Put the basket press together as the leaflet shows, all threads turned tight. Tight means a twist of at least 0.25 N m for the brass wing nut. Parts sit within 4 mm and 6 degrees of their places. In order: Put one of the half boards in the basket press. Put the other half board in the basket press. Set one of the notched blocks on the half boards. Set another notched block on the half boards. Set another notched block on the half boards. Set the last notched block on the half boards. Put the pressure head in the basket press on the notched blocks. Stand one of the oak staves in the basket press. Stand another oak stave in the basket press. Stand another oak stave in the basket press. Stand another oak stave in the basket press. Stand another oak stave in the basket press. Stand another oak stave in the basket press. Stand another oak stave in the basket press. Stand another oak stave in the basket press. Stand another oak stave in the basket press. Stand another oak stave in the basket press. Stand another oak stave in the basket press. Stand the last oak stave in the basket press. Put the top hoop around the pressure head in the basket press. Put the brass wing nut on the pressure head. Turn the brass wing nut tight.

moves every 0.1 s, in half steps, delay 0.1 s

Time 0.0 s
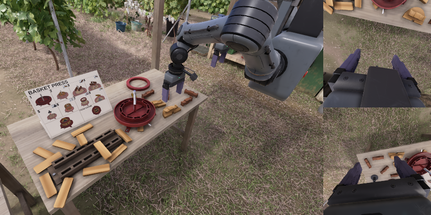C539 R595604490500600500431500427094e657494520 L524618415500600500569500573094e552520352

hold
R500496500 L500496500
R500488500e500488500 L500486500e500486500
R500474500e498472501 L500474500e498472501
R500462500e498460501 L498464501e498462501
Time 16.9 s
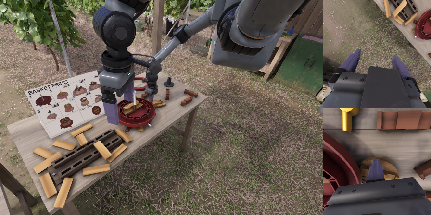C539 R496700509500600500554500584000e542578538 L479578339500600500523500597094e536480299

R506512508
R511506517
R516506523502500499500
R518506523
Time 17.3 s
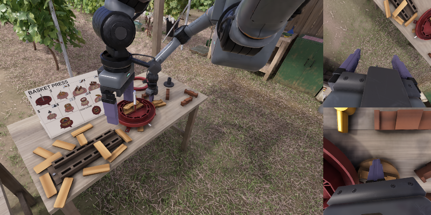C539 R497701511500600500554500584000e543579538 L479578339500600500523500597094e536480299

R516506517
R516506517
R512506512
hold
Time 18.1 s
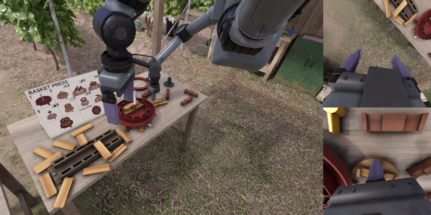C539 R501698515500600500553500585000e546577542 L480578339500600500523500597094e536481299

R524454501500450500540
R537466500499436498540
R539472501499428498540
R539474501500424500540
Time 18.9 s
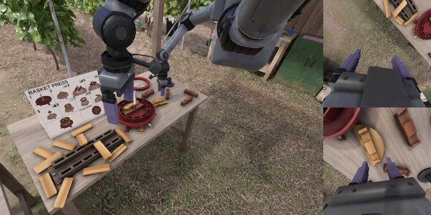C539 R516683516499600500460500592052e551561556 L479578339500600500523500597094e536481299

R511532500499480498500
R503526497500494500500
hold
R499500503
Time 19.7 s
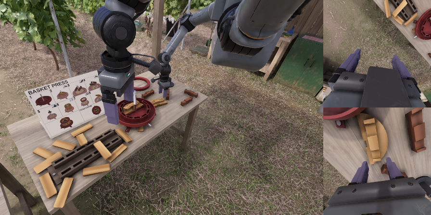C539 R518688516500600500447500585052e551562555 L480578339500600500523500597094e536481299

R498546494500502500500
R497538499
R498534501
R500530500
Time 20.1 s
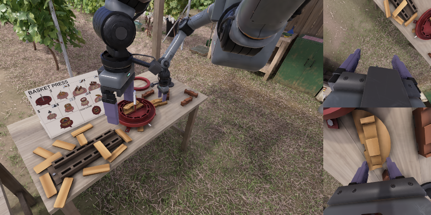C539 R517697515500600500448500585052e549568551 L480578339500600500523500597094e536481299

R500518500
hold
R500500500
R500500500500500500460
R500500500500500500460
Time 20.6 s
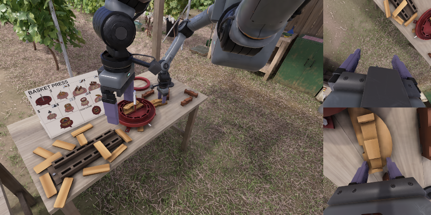C539 R517701515500600500448500585052e548571548 L480578339500600500523500597094e536481299

R500500500500500500460
hold
hold
R500500500500500500463
hold
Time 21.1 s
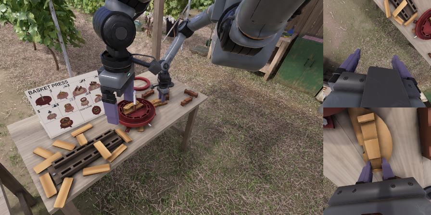C539 R517701515500600500448500585028e548571548 L480578339500600500523500597094e536481299

hold
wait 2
R515496511
R528492521
R532484525
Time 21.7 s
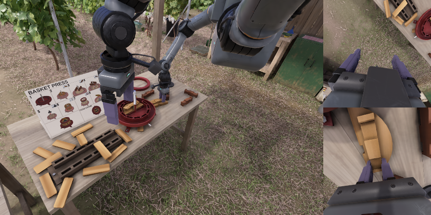C539 R519700517500600500448500585028e549570549 L479578339500600500523500597094e536481299

R528472521
R516446513
R505420507
R496398502
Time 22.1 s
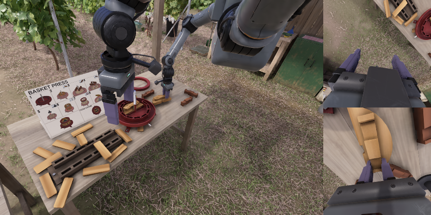C539 R525691520500600500448500585028e555565556 L480578339500600500523500597094e536481299

R497388497500502500500
R494398490500510500500e515448524
R485414480500524500500e498462512
R473442461500544500500
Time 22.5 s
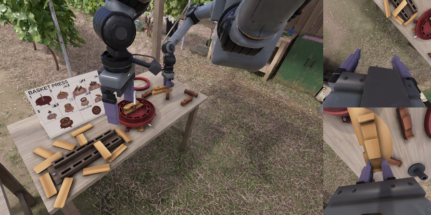C539 R523668519500600500453500588028e560552563 L480578339500600500523500597094e536481299

R462468445500562500500
R453488431499576498500
R449496426498584501500
R449500424501586502500
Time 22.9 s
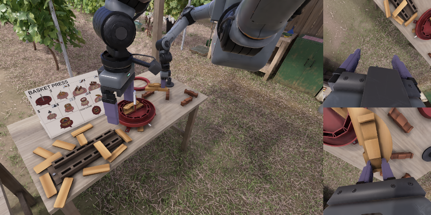C539 R515662506501600500501500600028e552553560 L479578339500600500523500597094e536481299

R449500426500586500500
R447500425498586501500e443530446
R447498427501586502500
R449498424501586502500
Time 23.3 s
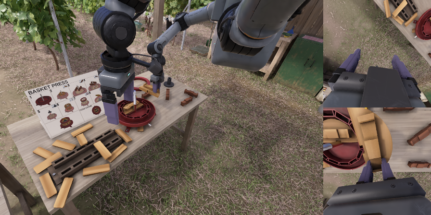C539 R504662490500600500562500579028e539561548 L480578339500600500523500597094e536480299

R449500424500586500500
R449500426500586500500
R449498426501586502500e448510428
R449498426501586502500e443496426
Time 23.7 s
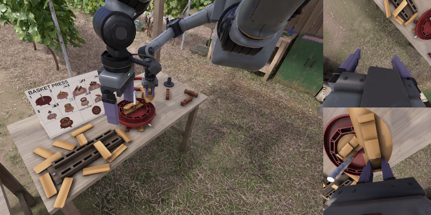C539 R493662472501600500597500524028e529568534 L480578339500600500523500597094e536480299

R446498427501586502500e449494424
R449500426500586500500e460506419
R450502428501584502500e471514417
R459520439500572500500
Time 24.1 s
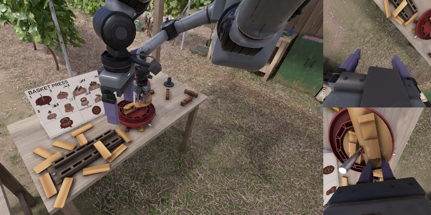C539 R481663456500600500591500460028e519568517 L480578339500600500523500597094e536480299

R469542457500554500500
R479560485501528502500
R480562509501508502500
R474548526
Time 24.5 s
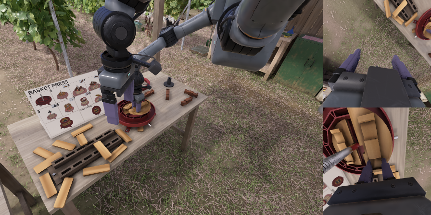C539 R475673448500600500573500432028e517573502 L480578339500600500523500597094e536480299

R471528529
R480510519
hold
hold
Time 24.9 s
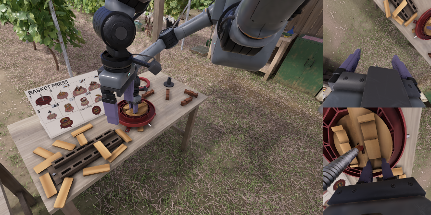C539 R470678453499600500573500432028e517575499 L480578339500600500523500597094e536480299

hold
R496504506501502497500
R491508510501504497500
R492518508501502497500
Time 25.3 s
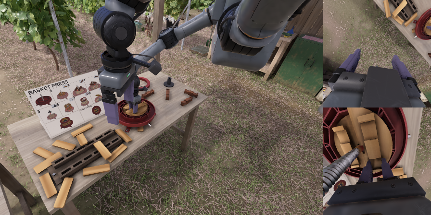C539 R470679454500600500573500431028e517575498 L480578339500600500523500597094e536480299

R497530503
R500532500
R500526500
R501522502
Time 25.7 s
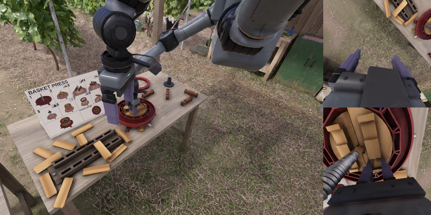C539 R469685454501600500572500431028e518576493 L480578339500600500523500597094e536480299

R500518500
R500510500
hold
hold
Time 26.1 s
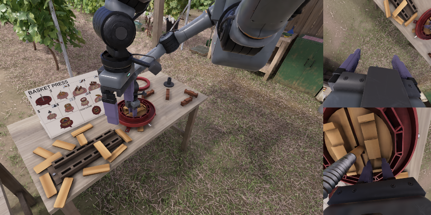C539 R469688454501600500573500431028e519578490 L480578339500600500523500597094e536480299

R501502502502502499510
R501502502502502499508
hold
hold
R500494500
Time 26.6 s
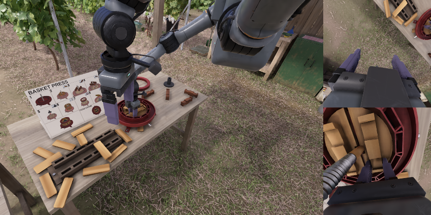C539 R469688455501600501572500431036e519578490 L480578339500600500523500597094e536480299

R501464497499500498500
R505436496
R529444475
R558470463500498500516
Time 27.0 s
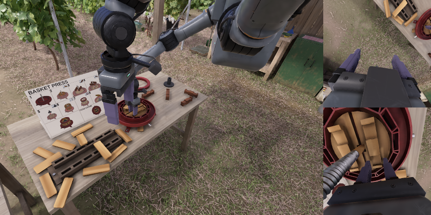C539 R469681454501600501572500431036e518576495 L479578339500600500523500597094e536480299

R582490483
R584496525
R575500566500500500500
R561502587
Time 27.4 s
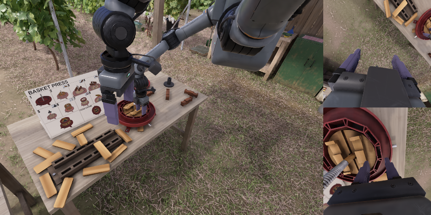C539 R485677452501600501573500431051e523579508 L480578339500600500523500597094e536480299

R537502604
R515502613e538478586
R495506617e531472574
R482510616e527474558
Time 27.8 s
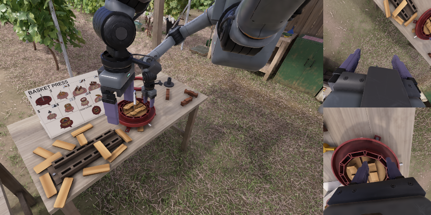C539 R493677474500600501573500431052e532577529 L480578339500600500523500597094e536481299

R474510615498498501500e524476546
R474512615
R473512617
R473512616
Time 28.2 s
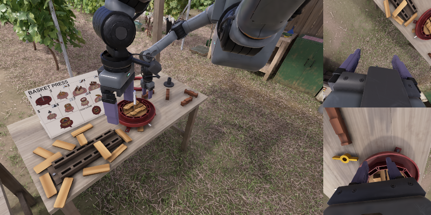C539 R488680500500600500573500432052e538572540 L479578339500600500523500597094e536480299

R471512612
R474516602
R483530568
R492542534
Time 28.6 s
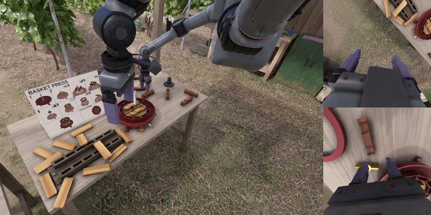C539 R482683525500600500573499432052e539569542 L480578339500600500523500597094e536480299

R499532509
R501512502
hold
hold
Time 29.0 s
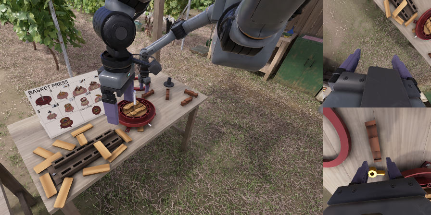C539 R481689529500600500573500432052e537572539 L480578339500600500523500597094e536480299

hold
hold
R499522498
R498546496501500502500
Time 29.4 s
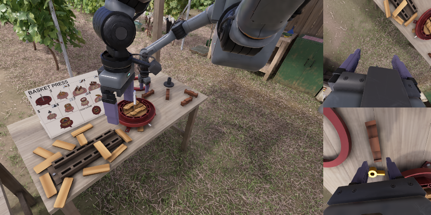C539 R481689529500600500573500432052e537572539 L480578339500600500523500597094e536480299

R500548494
R499538498
R498532501
R500530500
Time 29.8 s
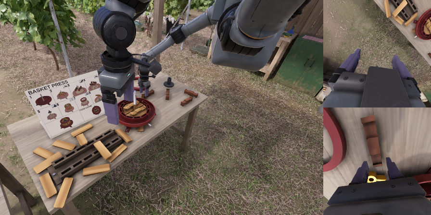C539 R481698529499600500573500432052e535577531 L480578339500600500523500597094e536480299

R500518500
hold
R501500502
R502500499500500500460
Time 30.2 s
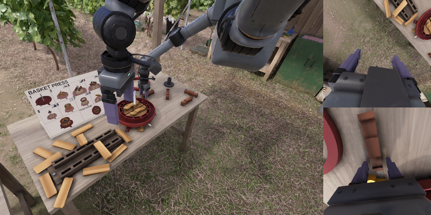C539 R481702529499600500573500432052e534580527 L479578339500600500523500597094e536480299

R500502500500500500460
R501502502500500500460
hold
R500500500500500500460
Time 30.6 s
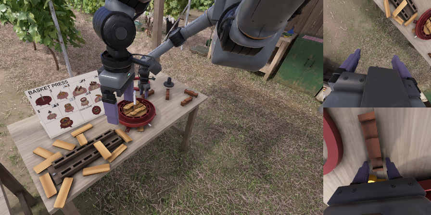C539 R481702529499600500573500432040e534580527 L479578339500600500523500597094e536480299

hold
hold
hold
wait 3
R494464492500496500500
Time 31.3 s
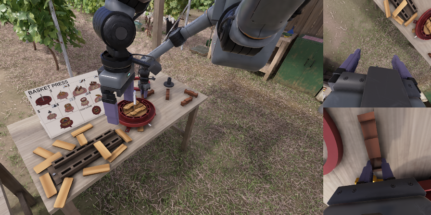C539 R481702529499600500573500432027e534580526 L480578339500600500523500597094e536480299

R488430481500490500500e504456557
R467420464502478499500e483452533
R453428435499466498500
R444430417499462498500
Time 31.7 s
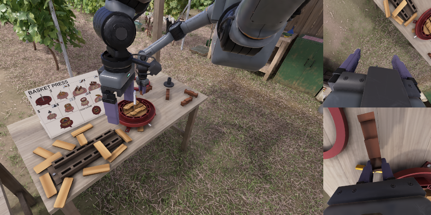C539 R476689522499600500581501442027e533573534 L480579339500600500523500597094e536481299

R443430422500460500500
R444430424500460500500
R445432421500460500500
R443432420500460500500
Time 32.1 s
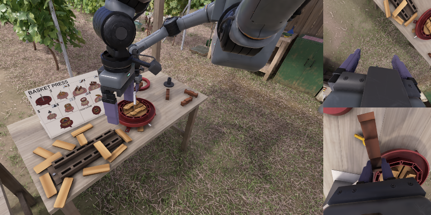C539 R464673505499600500595501469027e524565529 L480578339500600500523500597094e536481299

R445432421501460497500
R446438418501460497500
R453448414500458500500
R462464405500456500500
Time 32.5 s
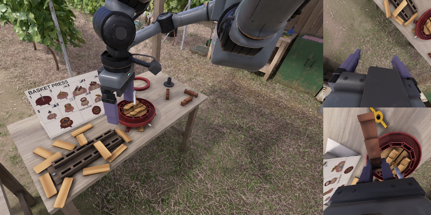C539 R452659486500600500600500500027e513558515 L479578339500600500523500597094e536481299

R474480396500454500500
R493492390500452500500
R518500397501452502500e486488447
R544506408500452500500e498494479
